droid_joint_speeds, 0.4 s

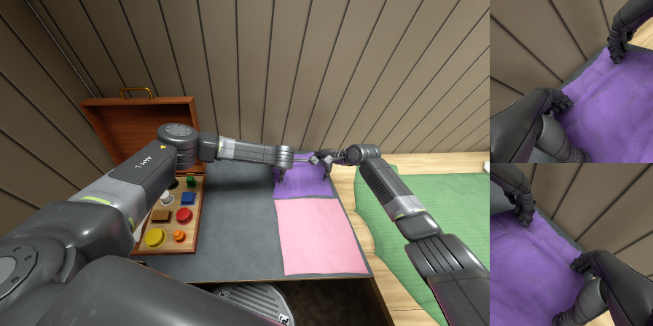R joints 52 21 -48 62 53 -55 -5, 625 -132 843, -2 5 -100, 86 51 1, 85, tips 15 -3 125, 21 96 126, 4 97 125, -13 97 122, -27 98 106. L joints 75 14 -100 78 37 -67 92, 567 24 843, 2 -5 -100, -98 -18 -1, 85, tips 15 4 125, 21 -96 126, 4 -97 126, -13 -97 121, -28 -96 106. Torso joints 340. Base. Head 18 48. Camera 75 24 1429, 62 21 -75, 31 -95 -1

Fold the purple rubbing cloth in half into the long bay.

[0.00, -0.01, 0.00, -0.02, 0.00, 0.01, -0.01, 0.12, 0.000, 0.000, 0.000, 0.000, 0.000, 0.000, 0.000, 0.000, 0.000, 0.000, 0.000, 0.000, 0.000, 0.000, 0.000, -0.01, 0.00, 0.00, -0.02, 0.01, 0.01, 0.00, 0.11, 0.000, 0.000, 0.000, 0.000, 0.000, 0.000, 0.000, 0.000, 0.000, 0.000, 0.000, 0.000, 0.000, 0.000, 0.000, 0.000, 0.000, 0.000, 0.000, 0.00, 0.00]
